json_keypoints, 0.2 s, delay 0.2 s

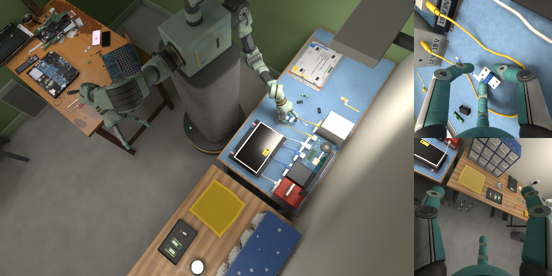R 203 -516 452, 78 4 -63, 11 -99 8, 142, tips 0 -82 147, 71 41 147, -71 41 147. L 518 225 22, 56 13 -82, -18 -94 -28, 39, tips 0 27 146, 24 -14 147, -24 -14 146. Base. Camera 723 -403 1379, -31 12 -94, 64 76 -11
{"right": {"points": [109.4, -520.6, 527.1, 193.5, -435.4, 445.6, 211.9, -596.0, 458.0], "thumb": [0.0, -81.8, 146.7], "index": [70.7, 40.8, 146.7], "middle": [-70.7, 40.8, 146.7]}, "left": {"points": [450.1, 208.6, 119.9, 512.4, 196.9, 13.8, 523.1, 252.3, 30.3], "thumb": [0.0, 27.2, 146.1], "index": [24.0, -13.5, 146.7], "middle": [-23.6, -13.9, 146.4]}, "base": [0.0, 0.0, 0.000]}

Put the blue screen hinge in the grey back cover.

{"right": {"points": [110.2, -520.1, 527.4, 194.2, -434.9, 445.8, 212.6, -595.4, 458.1]}, "left": {"points": [450.4, 209.9, 116.8, 513.0, 203.0, 11.7, 522.1, 250.1, 25.9], "thumb": [0.0, 23.6, 146.6], "index": [19.5, -11.5, 146.7], "middle": [-20.5, -12.0, 146.4]}}
